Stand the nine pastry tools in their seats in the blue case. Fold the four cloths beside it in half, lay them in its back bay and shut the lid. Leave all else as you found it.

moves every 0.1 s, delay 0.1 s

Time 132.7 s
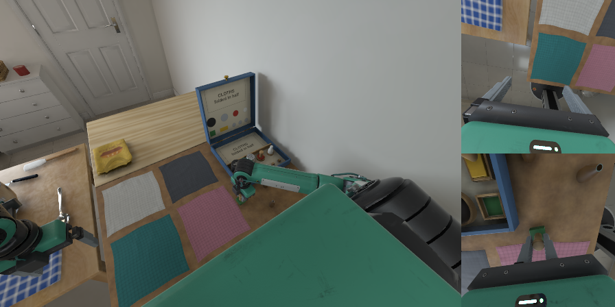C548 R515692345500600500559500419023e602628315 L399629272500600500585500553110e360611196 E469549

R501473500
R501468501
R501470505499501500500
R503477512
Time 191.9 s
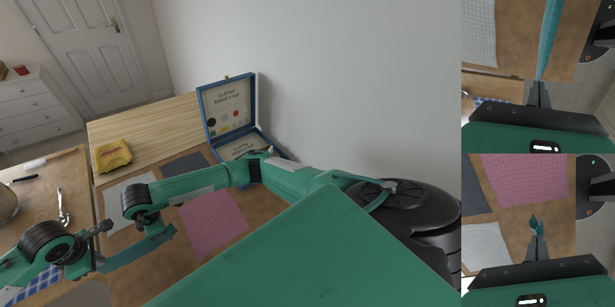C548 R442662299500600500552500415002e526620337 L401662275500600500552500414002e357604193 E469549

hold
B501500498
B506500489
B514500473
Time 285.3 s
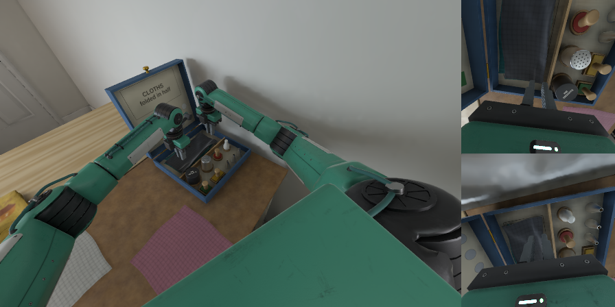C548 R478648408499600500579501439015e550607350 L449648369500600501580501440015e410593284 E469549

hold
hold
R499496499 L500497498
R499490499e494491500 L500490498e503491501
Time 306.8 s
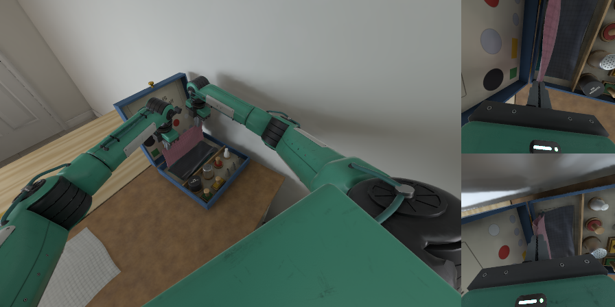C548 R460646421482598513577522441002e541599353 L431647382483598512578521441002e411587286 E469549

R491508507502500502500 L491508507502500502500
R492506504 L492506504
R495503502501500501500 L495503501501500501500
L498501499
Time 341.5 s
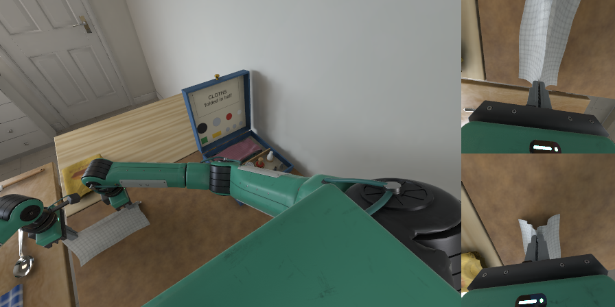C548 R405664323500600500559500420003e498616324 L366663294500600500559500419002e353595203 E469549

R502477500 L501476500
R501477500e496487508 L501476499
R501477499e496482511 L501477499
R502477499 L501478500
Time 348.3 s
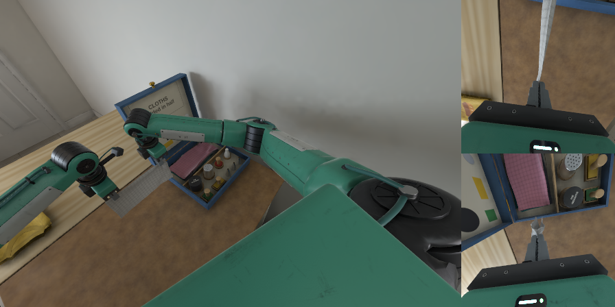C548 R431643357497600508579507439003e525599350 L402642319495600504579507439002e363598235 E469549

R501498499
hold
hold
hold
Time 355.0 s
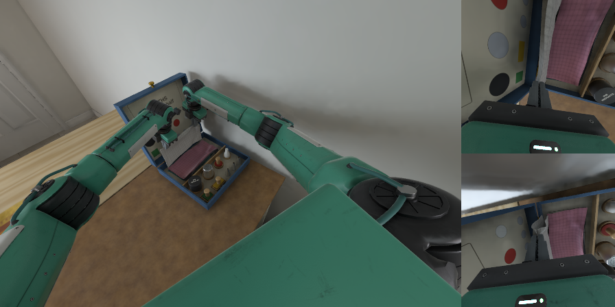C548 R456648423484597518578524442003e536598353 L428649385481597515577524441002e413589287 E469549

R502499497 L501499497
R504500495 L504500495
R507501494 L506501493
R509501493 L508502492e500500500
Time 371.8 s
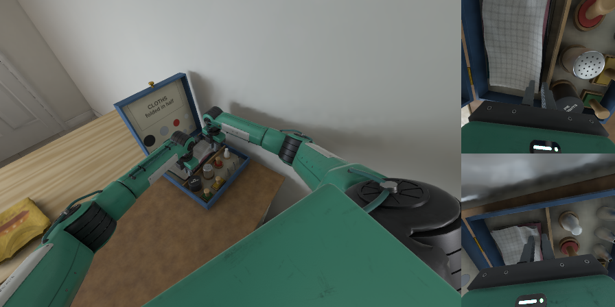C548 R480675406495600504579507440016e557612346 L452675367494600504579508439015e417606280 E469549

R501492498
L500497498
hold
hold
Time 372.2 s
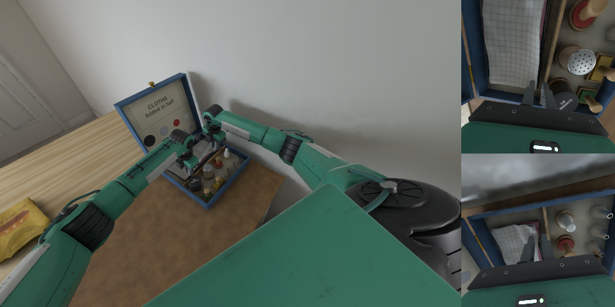C548 R481672405495600503580506440016e557611346 L453673366495600504579506439015e416606280 E469549

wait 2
R499493499500500499505 L499493500500500499505
R498486500499500498510 L498487500499500499510
R498484500 L497484500499500499500
R498485499499500499505 L498484500499500499505
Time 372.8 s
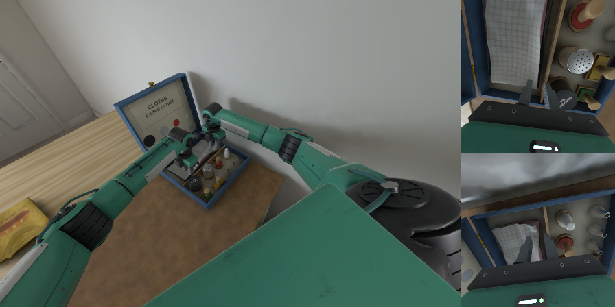C548 R480669406497600502580504440026e556610348 L452669367496600503579505439025e415604281 E469549

R498484500 L498484500
R498484500500500499505 L499485500500500499505
R498484500499500499500 L498485499499500498500
R497484500499500499505 L497484500499500498505
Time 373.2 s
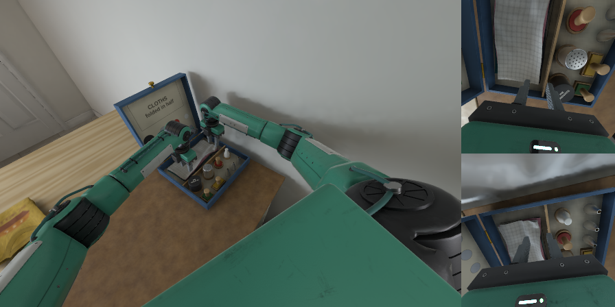C548 R480663406498600501580502440036e555607349 L451663367498600502579503439035e414602282 E469549

R498485500 L497484500
R498486500499500499500 L498486499499500499500
R499490500 L499491499
R499496498500499499500
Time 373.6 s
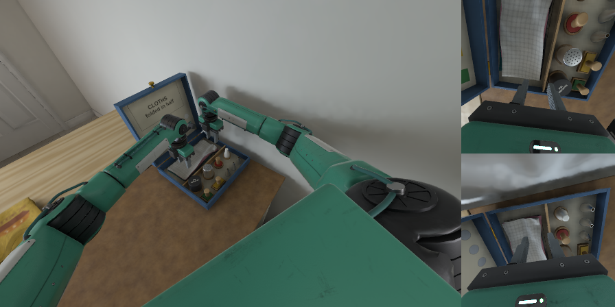C548 R479657407499600500580500439041e554604351 L450657368500600500579500439040e413599282 E469549

R500499498
hold
hold
B492504507
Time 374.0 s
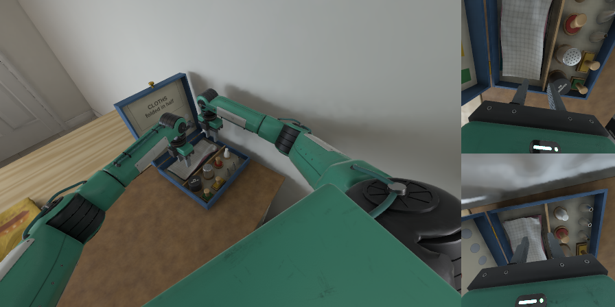C548 R479656407500600500580500440041e554604351 L450657368500600500579500439040e413599282 E469549

B480511519
L499497495 B467517530
B457522538
B452525543
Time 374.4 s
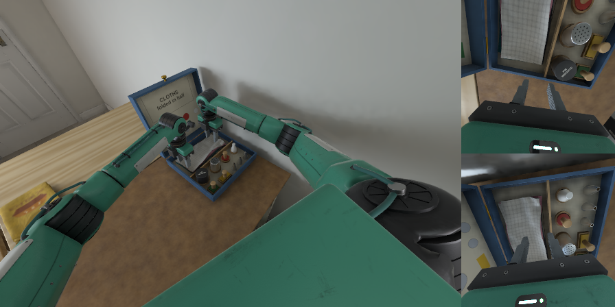C549 R479656406500600500580500440041e554604350 L450657367500600500579500439040e412599281 E469549

B453524543
B458521539
B468516530
B481510518
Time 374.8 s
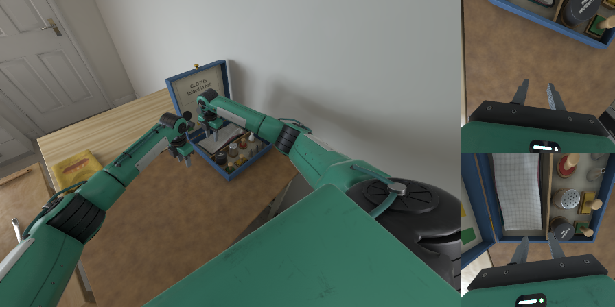C548 R479656408500600500580500440041e554604353 L450656369500600500579500439040e414600284 E469549

hold
hold
hold
hold
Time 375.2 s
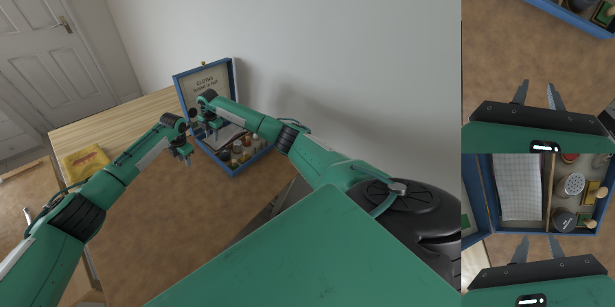C549 R479657407500600499580500440041e553604350 L450657368500600500579500439040e413599282 E469549

hold
hold
hold
hold
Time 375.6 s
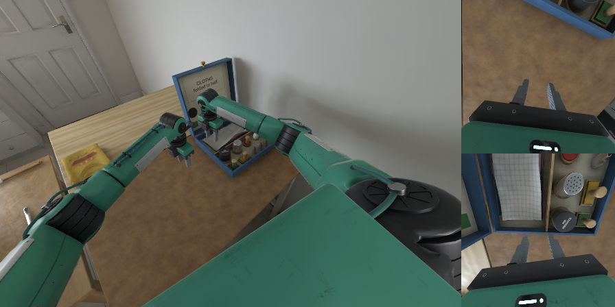C548 R479656407500600500580500440041e554604351 L450657368500600500579500439040e413599283 E469549

hold
hold
R501493500501503501500
R502488503502506503504
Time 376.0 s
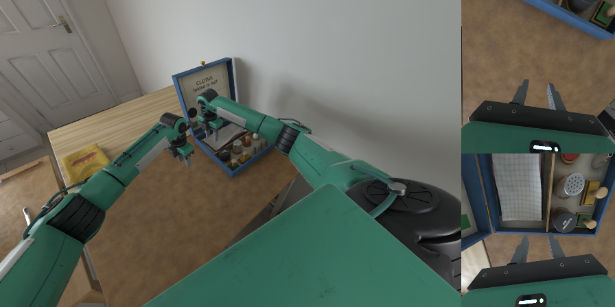C548 R479656407500600500580500440041e554604351 L450657368500600500579500439040e413599282 E469549

R503484505503509505500
R504482507504512506504
R504480508504513506500
R504479508504513506503
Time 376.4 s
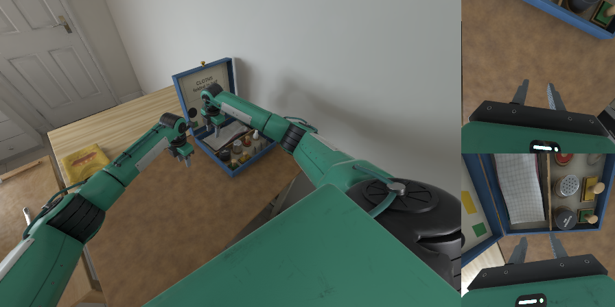C548 R480648411492599506567510427047e559603351 L450657368500600500579500439040e413599282 E469549

R504478508504513506500
R504478507504512507503
R504479508504512507500
R504479509504513506503
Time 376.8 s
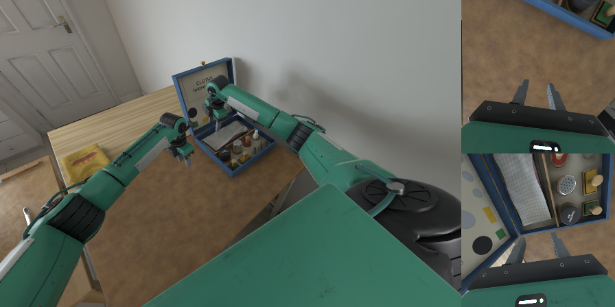C548 R482639415484598515550521416053e564602351 L450657368500600500579500439040e413599282 E469549

R503479508504513506500
R503478509504513507500e504501499
R503478509503512508500e502501499
R502478510502511509500
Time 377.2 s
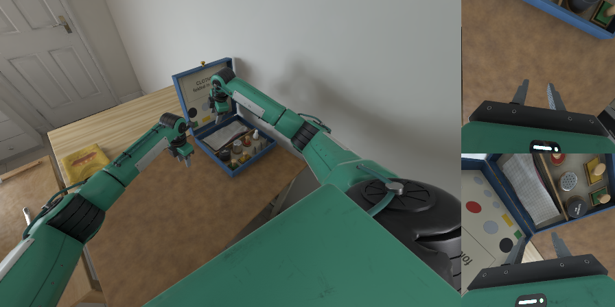C548 R484631419478595523533529410056e567602351 L450657368500600500579500439040e413599282 E469549

R501477511501510509500
R501477511501510509500
R501477511501511510500
R501477511501511510500
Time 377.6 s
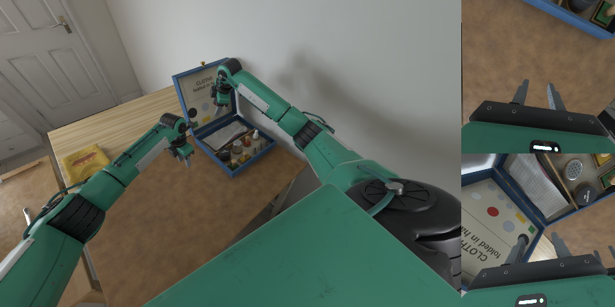C548 R484621425468590529511534407056e569601351 L450657368500600500579500439040e413599282 E469549

R501477512501511510500
R501476512501511510500
R501476511501511510500
R501477511502511510500
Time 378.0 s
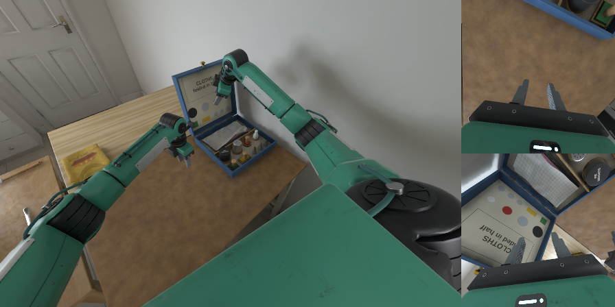C548 R485612430461585535492535407056e569600351 L450657368500600500579500439040e413599282 E469549

R501476512502511509500e494501501
R501476511501511509500
R501477511501511510500
R501476512501510510500
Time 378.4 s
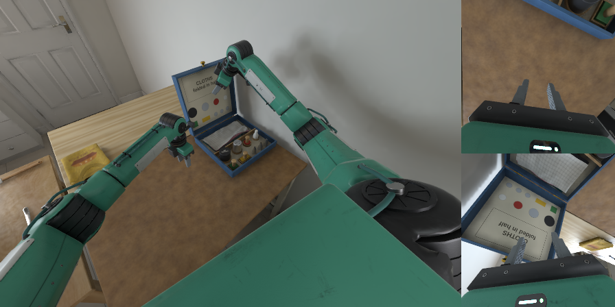C548 R486601437455577545468534411056e569600352 L450657368500600500579500439040e413599282 E469549

R500477513501510510500
R498479514501511510500
R494483516500511510500
R490486519498510511500
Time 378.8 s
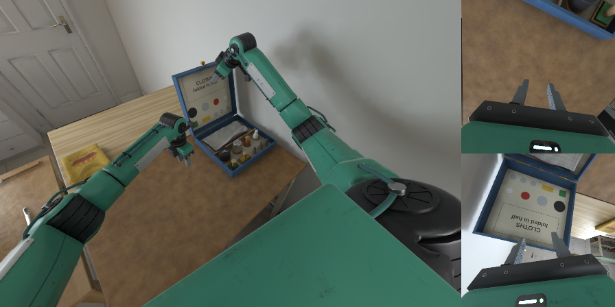C548 R485593443452571552452529417056e567599352 L450657368500600500579500439040e413599282 E469549

R487488522497509511500
R485490522498509511500
R486490522498509511500
R487490522498509511500
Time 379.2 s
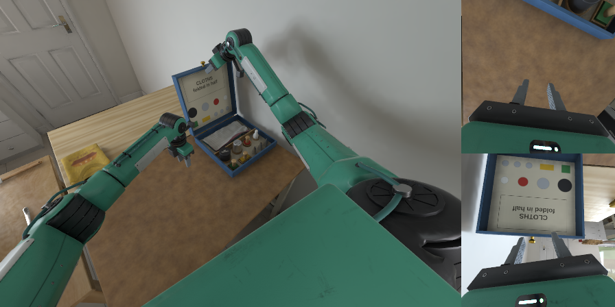C548 R479589454448564557435514425056e556595355 L450657368500600500579500439040e413599282 E469549

R487489521498509510500
R489491518498508509500
R491493513499506507500
R494494508499504505500
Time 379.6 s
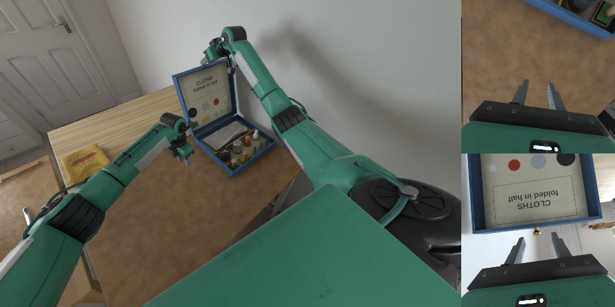C548 R475586463447559561426503432056e549592356 L450657368500600500579500439040e413599282 E469549

R497496503
hold
hold
R498500501e491498499
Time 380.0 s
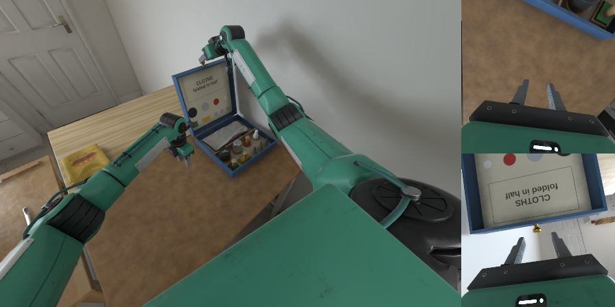C548 R473585465446558561425500434056e546590357 L450657368500600500579500439040e413599282 E469549

R497502503500500500495
R494504504
R494505506
R493506507501500500497
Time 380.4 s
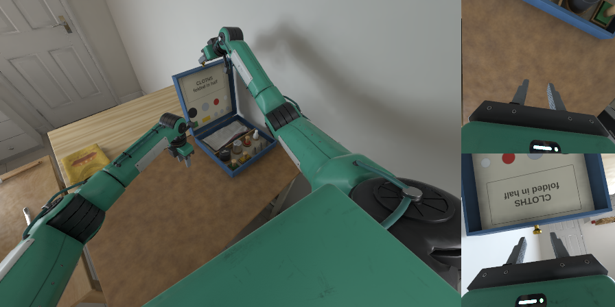C548 R471587467446558561425500434051e543589357 L450657368500600500579500439040e413599282 E469549

R493506506501500500494
R493505506
R494505507
R494506506
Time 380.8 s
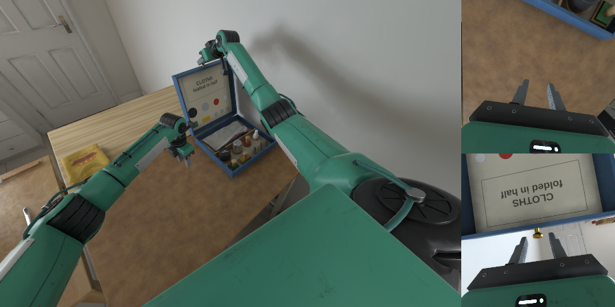C548 R469591471446557562425500434045e538586357 L450657368500600500579500439040e413599282 E469549

R494504504500500500497
R496502502
R497502501
hold
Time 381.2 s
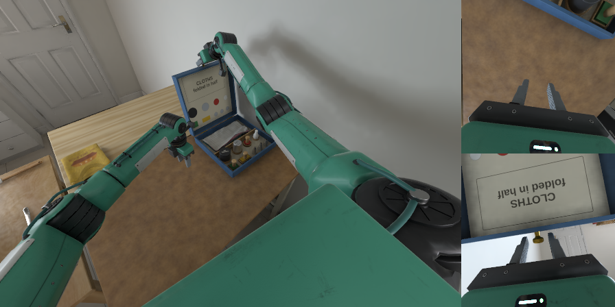C548 R467593474446558561425500434042e535583357 L450657368500600500579500439040e413599282 E469549

R499498498
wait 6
R500498497
hold
hold
R501498496500500500494
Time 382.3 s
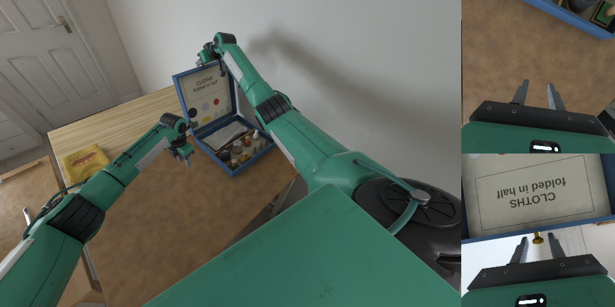C548 R466593474446558562425500434042e535583357 L450657368500600500579500439040e413599282 E469549

R502498494
R503498494500500500496
R502498495
hold
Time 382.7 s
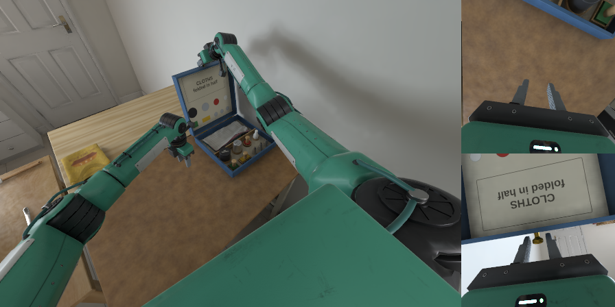C548 R467593473446558561425500434032e536584357 L450657368500600500579500439040e413599282 E469549

hold
R500499498500500500493
hold
R500498497500500500493
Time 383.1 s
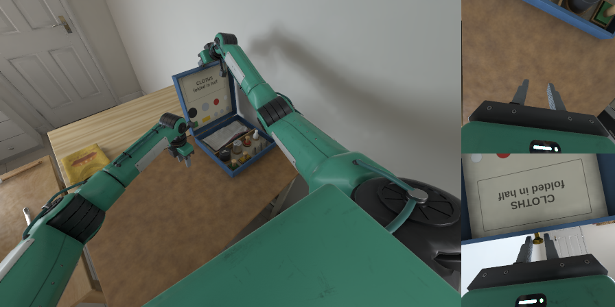C548 R467593472446558561425500434025e537585357 L450657368500600500579500439040e413599282 E469549

hold
R500498497501500500493
hold
hold
